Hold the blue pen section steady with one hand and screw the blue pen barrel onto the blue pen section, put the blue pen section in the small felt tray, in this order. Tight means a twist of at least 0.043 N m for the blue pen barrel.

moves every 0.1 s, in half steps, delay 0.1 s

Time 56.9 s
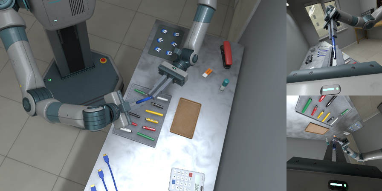C562 R514760382561558554478447582012e410766382 L524768391437501422424521562012e584723514

R497496499587582576500
R498498501587582576500e506500503
R498498501587582576500
R498498501587584576500
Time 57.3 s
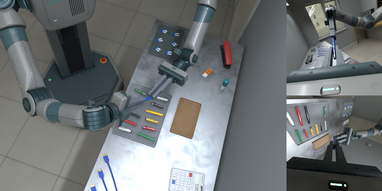C562 R514760382561558555541418541012e411766382 L524768391437501422424521562012e584723514

R497498499587584576500
R497498499587582576500e506500503
R497498499587582576500
R497498499587582576500
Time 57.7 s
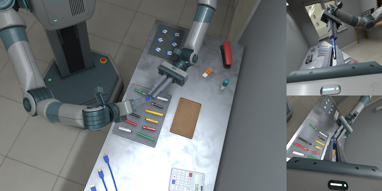C562 R515760382561558554578443473012e411766382 L524768391437502422424521562012e584723514

R497498499587582576500
R496498500587582576500e506502503
R496498500587582576500
R497498502582578572500
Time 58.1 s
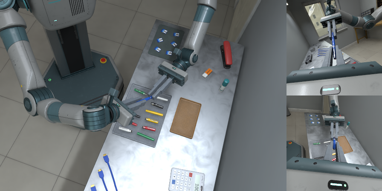C562 R514760382561558554564505423012e411766382 L524768391437502423425521562012e584722514

R498498501558556552500
R498498501531530528500
hold
hold
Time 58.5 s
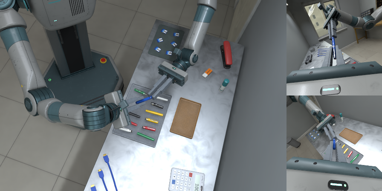C562 R515760382561558554532545417012e411766382 L524768391437502423425522562012e584723514

hold
hold
R496498500500500500515
R496498500500500500509
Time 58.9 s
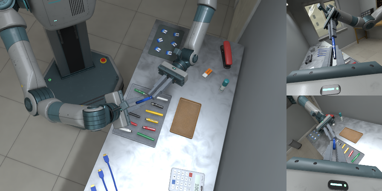C562 R515760382561558554531546417026e411766382 L524768391437502423425521562012e584723514

hold
hold
R498498501485488486500
R498498501460464463500
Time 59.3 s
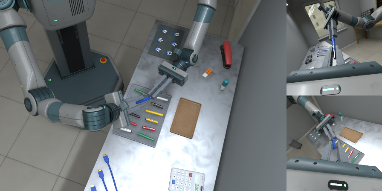C562 R514760382561558554533544416021e411766382 L524768391437502423425521562012e584723514

R498498501437442444500
R497498502425428433500e505498501
R497496502422424430500
R497498502419424429500
